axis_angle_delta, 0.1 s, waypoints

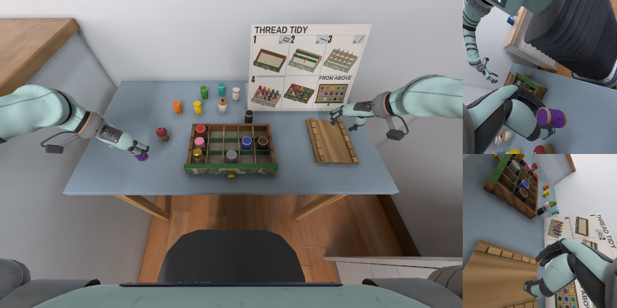R 491 -362 114, 14 -21 -97, 62 78 -8, 39, tips 12 13 104, 17 65 106, 3 65 105. L 398 283 109, 26 3 -96, 24 97 9, 28, tips 13 -18 104, 17 -59 106, 3 -58 106. Base. Head 0 52. Camera 132 0 531, 51 0 -86, 0 -100 0

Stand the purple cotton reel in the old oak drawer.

right position: 0.0 -0.1 -0.1; rotation: -0.40 -0.06 0.91 0.7; gripper: 3.9; thumb: 0.0 0.0 0.0; index: 0.1 0.0 0.0; middle: 0.0 0.0 0.0
left position: 2.4 -7.8 3.2; rotation: -0.04 0.01 -1.00 10.4; gripper: 1.3; thumb: 0.0 -0.8 -0.1; index: 0.0 0.6 -0.1; middle: 0.0 0.4 -0.1
base: 0.0 0.0 0.0
head: 0.3 0.0
